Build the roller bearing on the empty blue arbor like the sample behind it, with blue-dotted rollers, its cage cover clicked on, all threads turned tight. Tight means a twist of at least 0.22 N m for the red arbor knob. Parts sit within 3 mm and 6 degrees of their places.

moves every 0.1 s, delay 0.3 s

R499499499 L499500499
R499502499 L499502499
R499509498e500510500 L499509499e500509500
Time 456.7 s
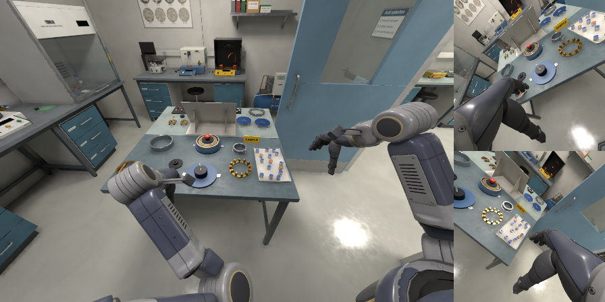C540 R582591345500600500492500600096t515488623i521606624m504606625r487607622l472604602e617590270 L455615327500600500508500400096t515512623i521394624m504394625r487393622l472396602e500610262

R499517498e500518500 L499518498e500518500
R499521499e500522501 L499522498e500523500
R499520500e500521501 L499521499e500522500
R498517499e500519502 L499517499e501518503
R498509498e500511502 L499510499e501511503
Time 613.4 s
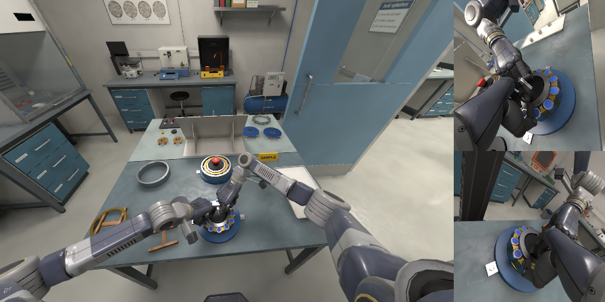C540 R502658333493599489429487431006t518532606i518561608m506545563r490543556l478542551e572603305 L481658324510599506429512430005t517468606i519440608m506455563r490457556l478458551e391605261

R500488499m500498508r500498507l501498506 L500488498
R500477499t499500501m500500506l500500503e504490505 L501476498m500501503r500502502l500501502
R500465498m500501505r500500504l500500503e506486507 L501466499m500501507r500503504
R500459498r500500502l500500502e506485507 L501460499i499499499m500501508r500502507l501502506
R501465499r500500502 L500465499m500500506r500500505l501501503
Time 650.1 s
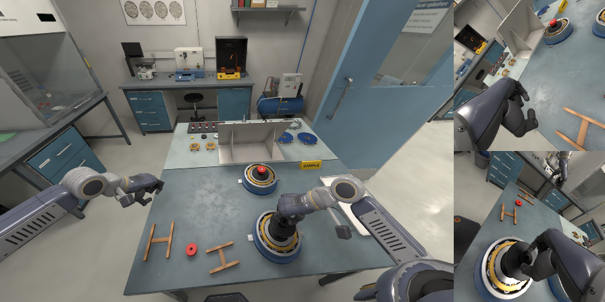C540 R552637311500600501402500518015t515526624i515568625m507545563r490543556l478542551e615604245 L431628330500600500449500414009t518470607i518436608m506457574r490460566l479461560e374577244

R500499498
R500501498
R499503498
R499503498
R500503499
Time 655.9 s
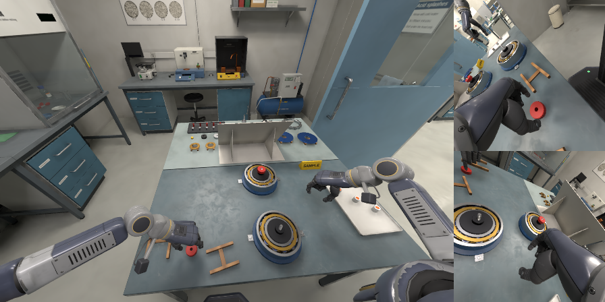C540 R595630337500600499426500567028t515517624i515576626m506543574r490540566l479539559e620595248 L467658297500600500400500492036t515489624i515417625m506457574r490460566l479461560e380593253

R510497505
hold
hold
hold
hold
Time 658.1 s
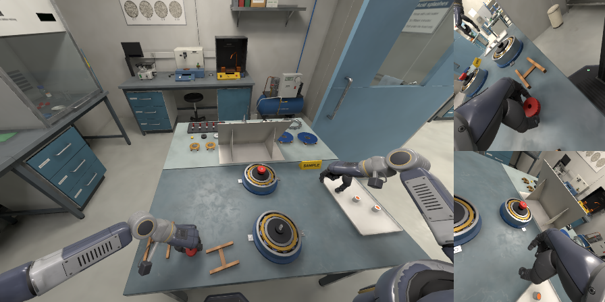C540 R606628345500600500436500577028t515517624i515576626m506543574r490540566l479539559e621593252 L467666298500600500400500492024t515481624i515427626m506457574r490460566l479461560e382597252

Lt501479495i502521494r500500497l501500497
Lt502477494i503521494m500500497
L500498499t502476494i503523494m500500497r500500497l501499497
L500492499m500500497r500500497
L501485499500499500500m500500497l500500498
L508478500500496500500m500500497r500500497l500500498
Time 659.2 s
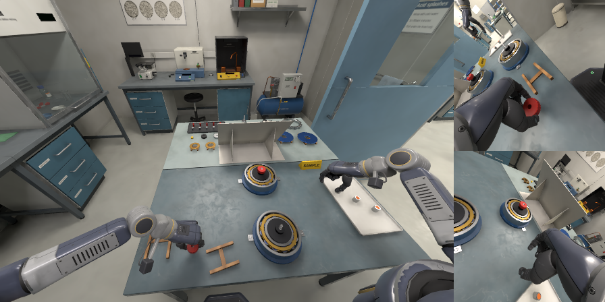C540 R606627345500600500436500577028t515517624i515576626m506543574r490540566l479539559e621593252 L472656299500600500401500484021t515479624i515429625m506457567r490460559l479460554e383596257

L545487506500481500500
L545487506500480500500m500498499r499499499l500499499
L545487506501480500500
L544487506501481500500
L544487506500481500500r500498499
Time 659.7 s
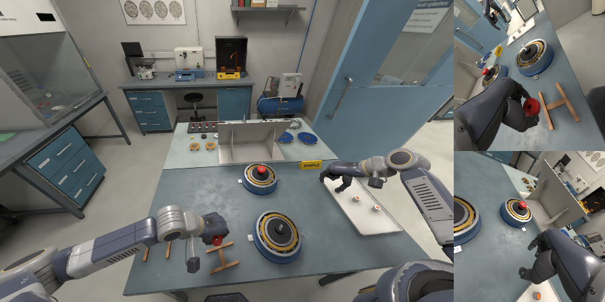C540 R606627344500600500436500577028t515517624i515576626m506543574r490540566l479539559e621592252 L494649302500600500411500455021t515479624i515429625m506456563r491459557l478459552e397609268

L544488506500481499500e556502529
L544488506501481499500e556494529
L545487506501482500500e559489527
L546486505501482500500e561485522
L545486505501482499500e560482516
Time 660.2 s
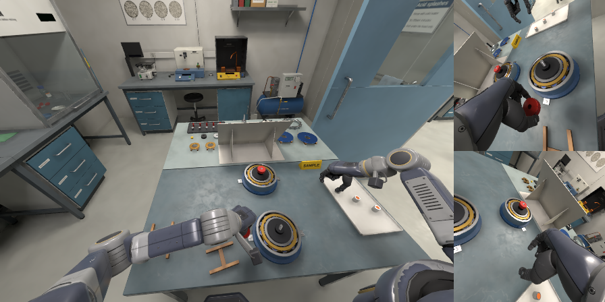C540 R606628344500600500436500577028t515517624i515576626m506543574r490540566l479539559e620592251 L521642306500600499436499424022t515479624i515429625m506455563r490457556l478458551e433617286

L544488504501482499500e557480510
L540492503501483499500
L527502502501489500500
L513512501500495500500
L503510500500498499500
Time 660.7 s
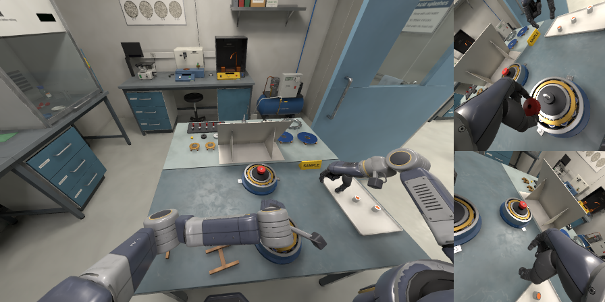C540 R605628344500600500436500577028t515517624i515576626m506543574r490540566l479539559e620593251 L546636310500600500466500406022t515479624i515429625m506455563r490457556l478458551e464608294

L499504499
hold
hold
hold
hold
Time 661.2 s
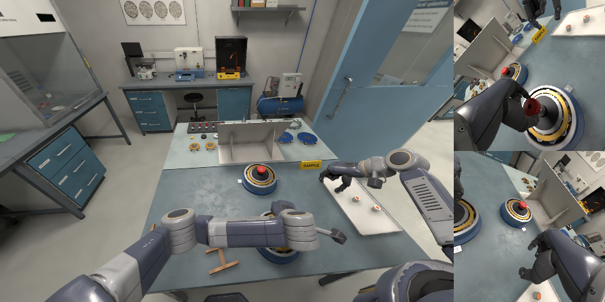C540 R605628344500600500436500577028t515517624i515576626m506543574r490540566l479539559e620593251 L551639311500600500474500404022t515479624i515429625m506455563r490457556l478458551e468608292

L499500499
L499502500
L499504500
L500505499
L500505499
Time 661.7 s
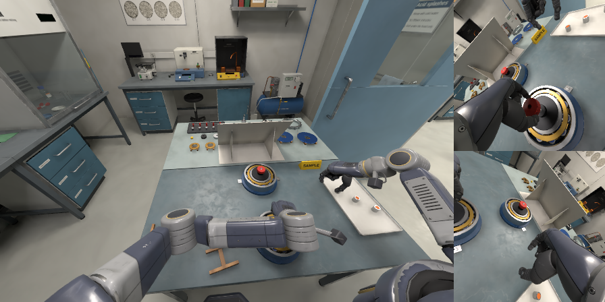C540 R605628344500600500436500577028t515517624i515576626m506543574r490540566l479539559e620593251 L552640311500600500473500404022t515479624i515429625m506455563r490457556l478458551e468608292

L499505499
L499505499
L499504499
L499504499
L499505499
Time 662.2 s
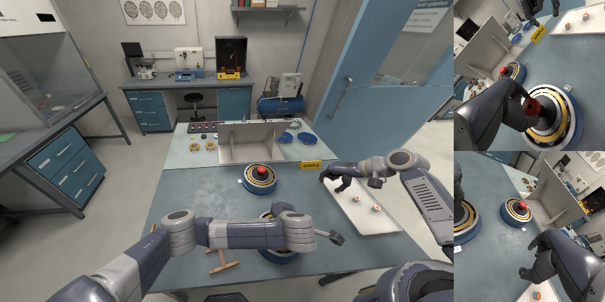C540 R605628344500600500436500577028t515517624i515576626m506543574r490540566l479539559e620593251 L552642311500600500473500404022t515479624i515429625m506455563r490457556l478458551e468609292

L499505499
L499503499
hold
hold
L499500497t501488498i502512498
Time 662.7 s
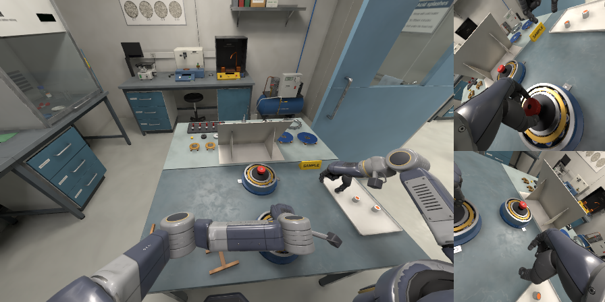C540 R605628344500600500436500577028t515517624i515576626m506543574r490540566l479539559e620593251 L552645311500600500473500404022t515479624i515429625m506455563r490457556l478458551e467610291

L498500495t501500500i500501500
L497500492t500502500i500499500
L497500490t500504500i500499500
L496500489t499505500i500500499
L497500487t500508500i501498499m500501503r500501502l500501501
L505500484t500511500i501495499m500501506r500504504l501503503e509497499
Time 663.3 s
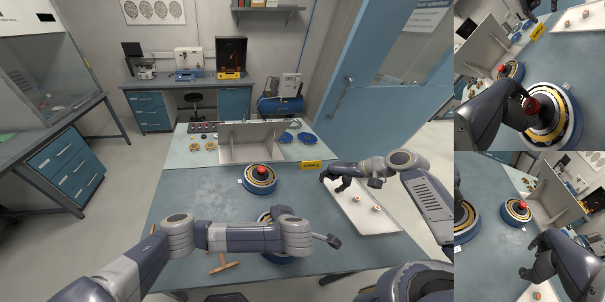C541 R605628344500600500436500577028t515517624i515576626m506543574r490540566l479539559e620593251 L551645310500600500474500404025t515479624i514423626m506455563r490457556l478458551e467611290

L512500480t501509500r500501505l500502504e516495498
L508500477i502503500m500500506r500501503l501502506e513499496
L499500476i501506501m500500505r500499505e504503496
L486500481i500508501m500501505l501500504
L477500489i499509501l500500502
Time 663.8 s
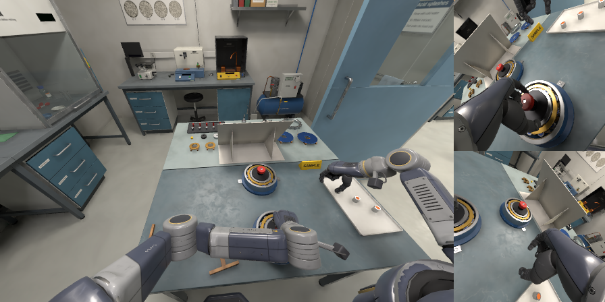C541 R605628344500600500436500577028t515517624i515576626m506543574r490540566l479539559e620593251 L554645303500600500474500404044t515491624i515408625m506456568r490459560l478460554e471611289

L472501502t500499500i499508500r500500502l500500502
L473501513i496502500m500500501
L483501522i496494500
L496502525i496488500r500501501
L510502521i497483500
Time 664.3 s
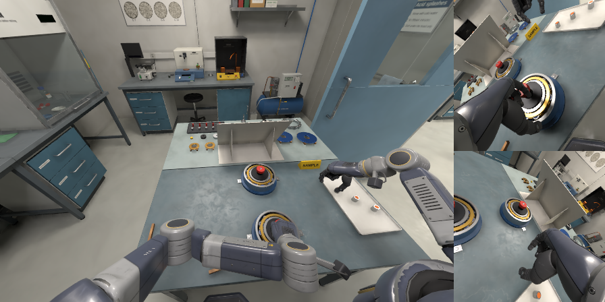C540 R605628345500600500436500577028t515517624i515576626m506543574r490540566l479539559e619593252 L547645297501600500472500404038t515493624i518423626m506457574r490459564l478461559e464614289

L522501513i499481500
L528500499i501488499e522488503
L525499488
L514498480i502500500
L502499478i502504501
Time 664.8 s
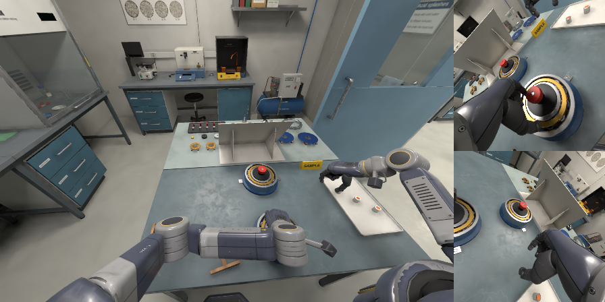C541 R606628344500600500436500577028t515517624i515576626m506543574r490540566l479539559e621592251 L549646307500600500474500403043t515491624i512410625m506457574r490460566l479461560e468612289

L490499481i501506501
L481500486i500509501
L475501496i498510501
L471501508i497508500
L476501519i496500500e481502505
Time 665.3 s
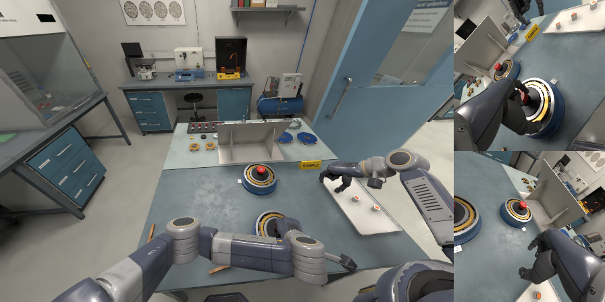C540 R605628344500600500436500577028t515517624i515576626m506543574r490540566l479539559e620593252 L553646299500600500473500404045t515492624i517407625m506457574r490460566l479461560e470612288

L487502525i496492500e489497507
L503502525i496487500
L517502519i497482500
L526500506i499485499
L528500493i501492499
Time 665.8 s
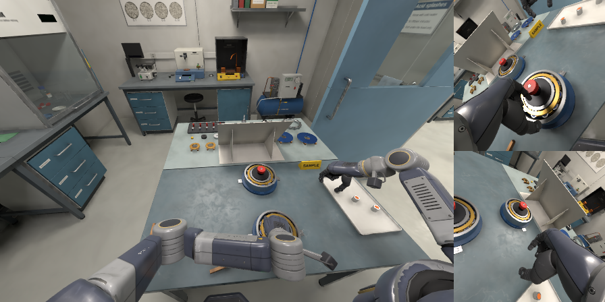C540 R606627345500600500436500577028t515517624i515576626m506543574r490540566l479539559e621593253 L544646304500600500473500404035t515492624i515427625m506457574r490460566l479461560e462614290

L520499484i502498500
L509499478i503502501
L495499479i502504501
L485500483i501507501
L477500492i499509501e484506501
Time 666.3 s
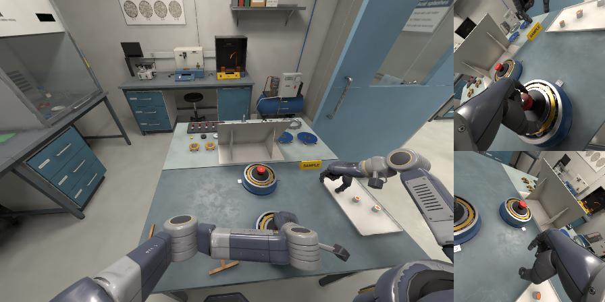C540 R605628344500600500436500577028t515517624i515576626m506543574r490540566l479539559e619593251 L554646303499600500474500404045t515492624i514406624m506457574r490460566l479461560e470611288

L473501502i498510500
L473502515i495506500
L481502523
L495502526i496490500
L509502523i496484500
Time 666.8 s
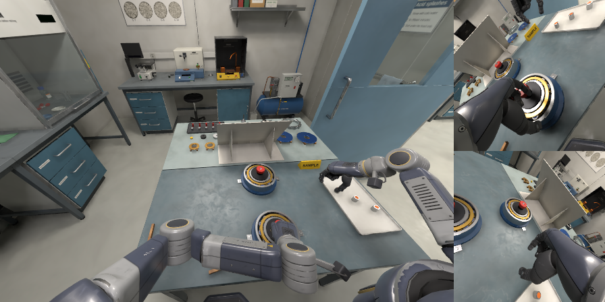C540 R605628345500600500436500577028t515517624i515576626m506543574r490540566l479539559e619593252 L546646298501600500471501404037t515492624i518423625m506457574r490460566l479461560e462615289

L522502513i497481500
L529500501i499486499
L525500488i501494499
L516499480i502500500e517494498
L502499478i502503501
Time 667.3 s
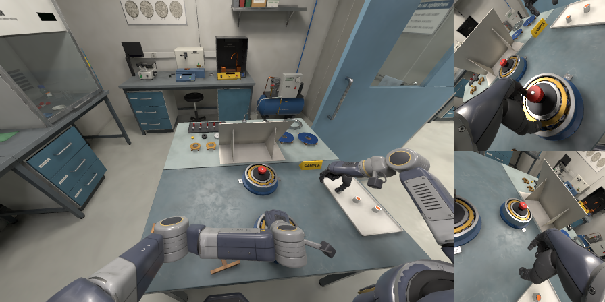C541 R606628345500600500436501577028t515517624i515576626m506543574r490540566l479539559e621593251 L548647307500600500474500403042t515491624i512413625m506457574r490460566l479461560e465613289

L490499481i502506501
L481500488i501508501
L474500497i498511501
L472501508i495511500
L474502520i493505500
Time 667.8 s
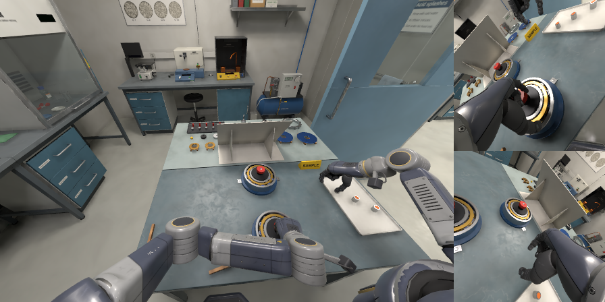C540 R605628344500600500436500577028t515517624i515576626m506543574r490540566l479539559e620593251 L552647298501600500472500404046t515492624i518405625m506457574r490460566l479461560e468613288

L487502526i496495500
L502502526i496488500
L517501518i498485500e513489507
L525500508i499485500e520488506
L519499500i501493500
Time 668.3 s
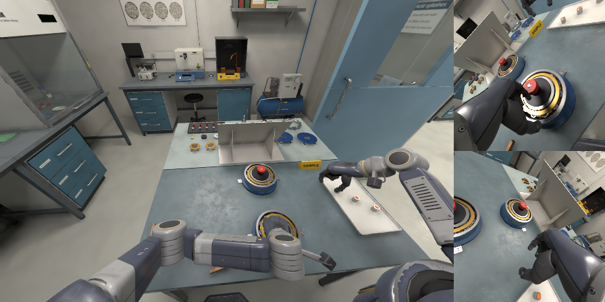C540 R605627345500600500436500577028t515517624i515576626m506543574r490540566l479539559e621593253 L544647303500600500473501404034t515492624i515428625m506457574r490460566l479461560e461616289

hold
L499498498i502501500
Li502503500
L498500501i502505500
L500500504i501506501
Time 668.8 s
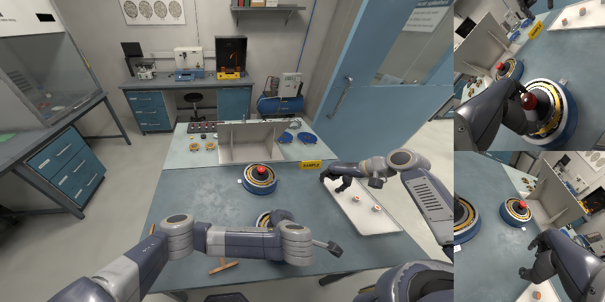C540 R605628344500600500436500577028t515517624i515576626m506543574r490540566l479539559e619592251 L550647307500600500474500404044t515492624i513408625m506457574r490460566l479461560e466612290

L502500508i500506501
L503500509
L502500508
hold
L499499501i500499500
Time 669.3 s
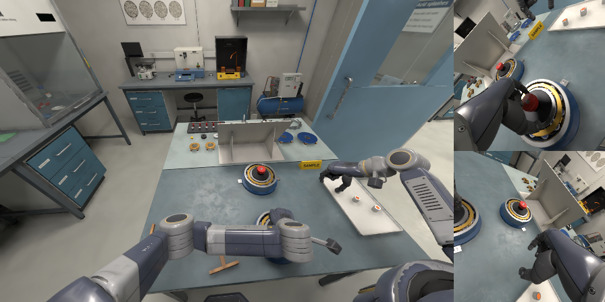C540 R605628344500600500436500577028t515517624i515576626m506543574r490540566l479539559e620592251 L551647310500600500473500404041t515492624i515414626m506457574r490460566l479461560e467611291

hold
Lt500496500i500503500
hold
Lt500496500
Lt500496500i500504500
Lt500496500i500504500
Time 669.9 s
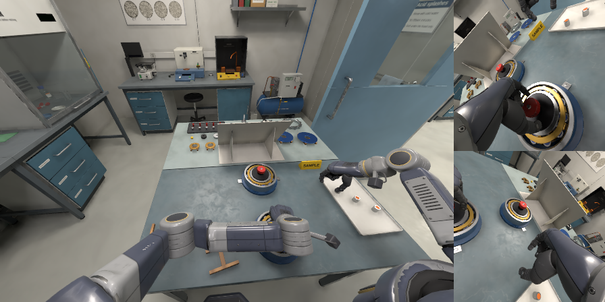C540 R605628344500600500436500577028t515517624i515576626m506543574r490540566l479539559e620592251 L552647311500600500473500404039t515490624i515416626m506457574r490460566l479461560e467611291

Li500505500
Lt500497500i500505500
Lt500496500i500506500
Li500506500
Lt500496500i500507500
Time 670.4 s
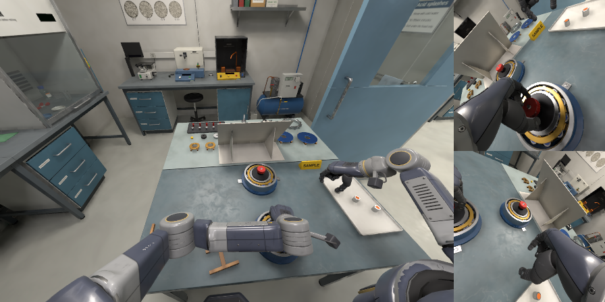C540 R605628344500600500436500577028t515517624i515576626m506543574r490540566l479539559e620592251 L552647311500600500473500404030t515484624i515423626m506457574r490460566l479461560e467611291

Lt500496500i500507500
Lt499500500i500501499
Lt501480495i503522493m500500498r500500499l500500499
Lt504459485i507541482m500500497r500500497l501500497
Lt507446472i510552468
Li510551469m500500497r500500497
Li511552468m500500497r500500497l501500497
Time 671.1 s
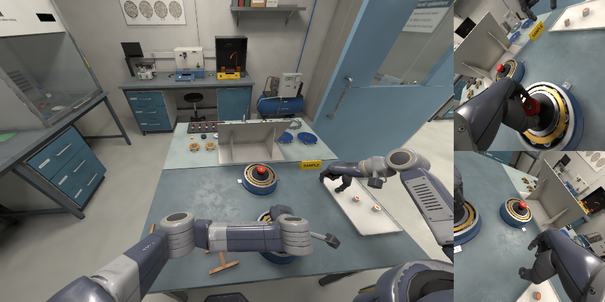C540 R605628344500600500436500577028t515517624i515576626m506543574r490540566l479539559e620592251 L552647311500600500473500404021t515479624i515429625m506456573r490460565l479461559e467611291

Lt507450474m500500497
Lt506452475i511556468m500500497r500500497
Lm500500497r500500497l500500498
hold
L500498502501506500500m500500497r500499498l500499498
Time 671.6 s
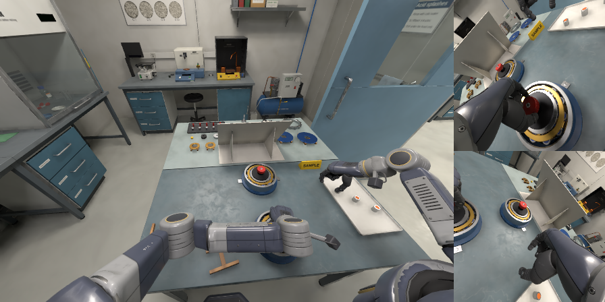C540 R605627345500600500436500577028t515517624i515576626m506543574r490540566l479539559e620593252 L552647311500600500473500404019t515475623i514426624m506456568r490460560l479461555e467611291

L500498502501517499500
L500498502500525499500
L500498502500527499500m500499498r499499499l500499499e478497508
L500498502500528499500
L501498502500528499500
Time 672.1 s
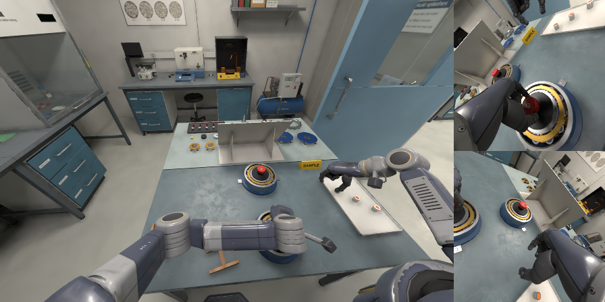C540 R606627345500600500436500577028t515517624i515576626m506543574r490540566l479539559e620593252 L552647311500600500453500412019t515475623i514426624m506456564r491459558l479460552e462611292

L501498502501528499500r500499499l500499499
L501498502501528499500
L501498502500528499500
L502498501500528500500e492487510
L502498501500528499500
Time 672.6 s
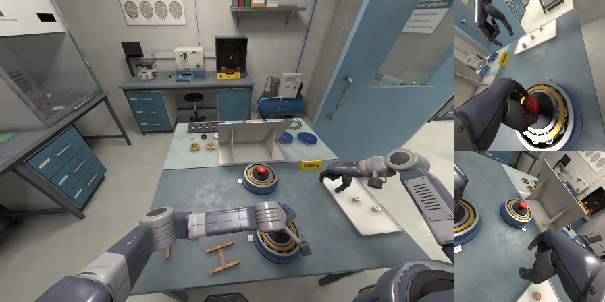C540 R606628345500600500436500577028t515517624i515576626m506543574r490540566l479539559e621593252 L552647311500600500418500442019t516475623i514427624m506455563r490458557l478459551e453610295

L502498501500528499500
L502498501500528499500
L502498500500529499500
L502498500500529499500
L502498500500528499500
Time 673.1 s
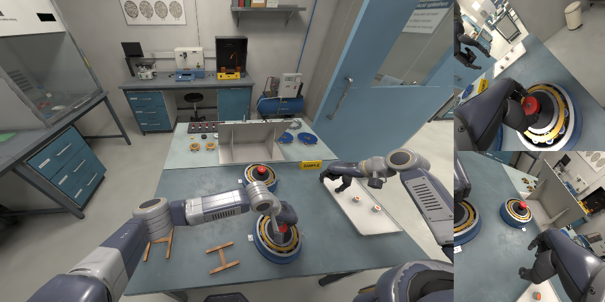C540 R606628345500600500436500577028t515517624i515576626m506543574r490540566l479539559e621593252 L552648311499600500400499491019t517476624i515427624m506455563r490458556l478458551e450605299

L502498500500528499500
L503498499500528499500
L503498499500522499500t503452474r500499499e519489503
L502498499500511498500
hold
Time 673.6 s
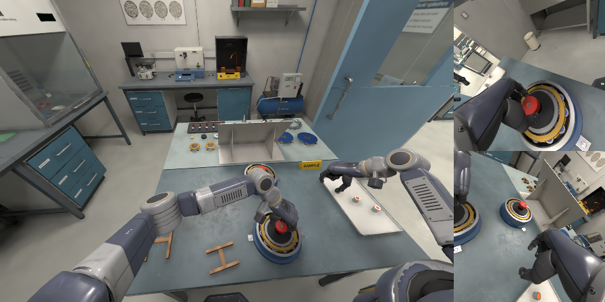C540 R606628344500600500436500577028t515517624i515576626m506543574r490540566l479539559e621593251 L551648311499600500409499542019t518475624i515427624m506455563r490458556l478458551e456601301

hold
L499499499500500500500
Lt502452475
hold
Lt502454476i511558467
L499499499500500500500
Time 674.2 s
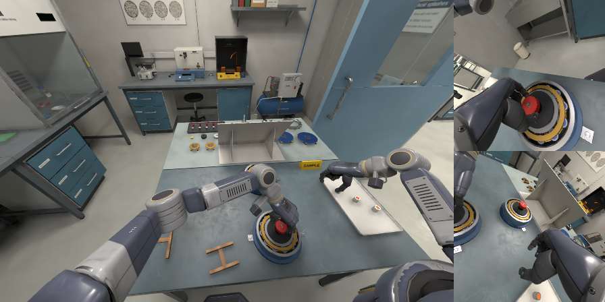C540 R606628344500600500436500577028t515517624i515576626m506543574r490540566l479539559e620593251 L551648312500600500417500555019t517474623i514425624m506455563r490457556l478458551e459598302

hold
hold
hold
Lt504457478i510558469
L502498499t501478493i504532492
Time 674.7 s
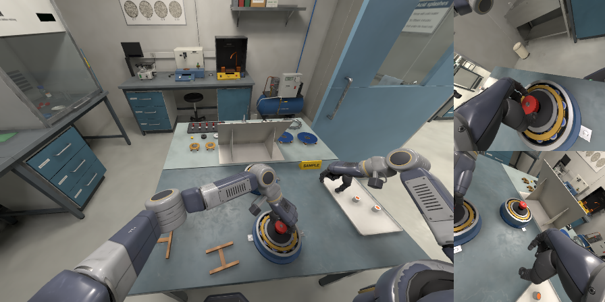C540 R606628344500600500436500577028t515517624i515576626m506543574r490540566l479539559e620593251 L550648312499600500417499555018t515473623i515424624m506455563r490457556l478458551e459598302

L505497498500500499500t501500500i500500501
Lt500501500i500498500
Lt500499499i500494500
L502498499t499500499i500494500
Lt499510499i500490500m500501503r500502502l500501502
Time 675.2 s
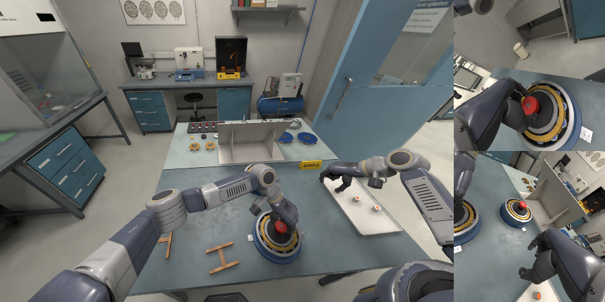C540 R606628344500600500436500577028t515517624i515576626m506543574r490540566l479539559e620593251 L551647311499600500417500555021t515477624i515426625m506455563r490457556l478458551e460598302

Lt499513500i500493500m500501507r500501503l500501503
Lt500513500i500497500m500502507r500502507l501503504
Lt500504501i500502500m500500506l501501505
Li500503501m500500505r500501503
Lt500497501r500500502l500500503
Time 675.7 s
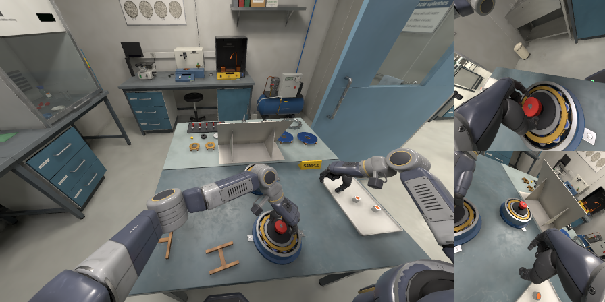C540 R605628344500600500436500577028t515517624i515576626m506543574r490540566l479539559e620593251 L552647311500600500417500555035t515486623i515415625m506456566r490458557l478459552e460598301

Lr500500502
Li500501500l500500502
Lr500500502
L499500499500489500500m500500501r500500502
L499500499500472500500
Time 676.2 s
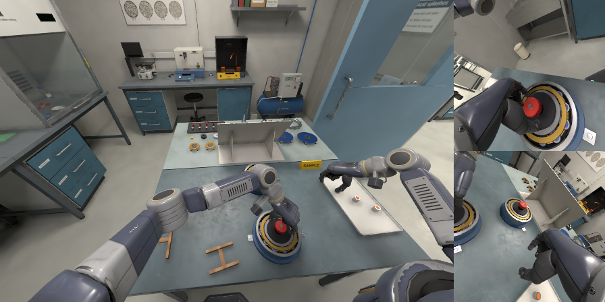C540 R605628344500600500436500577028t515517624i515576626m506543574r490540566l479539559e620593251 L552647311500600500417500555037t515489624i515417626m506457574r490460564l479461558e460598301

L498499499501462500500
L498499498501459500500
L499499498500458499500e486507496
L500499498500458499500
L500499499500458500500
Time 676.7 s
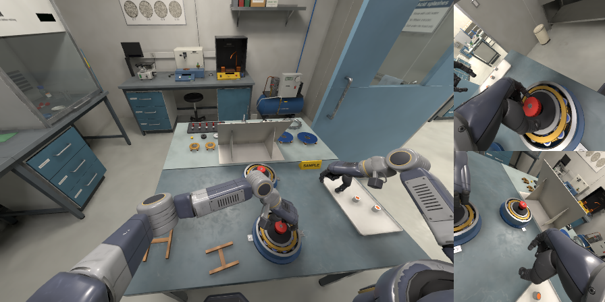C540 R605628344500600500436500577028t515517624i515576626m506543574r490540566l479539559e620593251 L552647311499600500400499508037t515489625i515418626m506457574r490460566l479460559e451603300

L500499499500458500500
L500500500500458500500
L499500500500458500500e526507492
L499500499501458501500
L499500499501458501500
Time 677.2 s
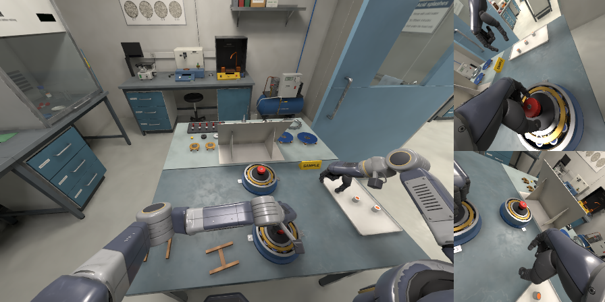C540 R606628344500600500436500577028t515517624i515576626m506543574r490540566l479539559e620593251 L552647311501600500419500441037t515489625i515418626m506457574r490460566l479460559e451608297

L499500499500469501500
L498500499500486501500
hold
R498499499 L498500499
hold
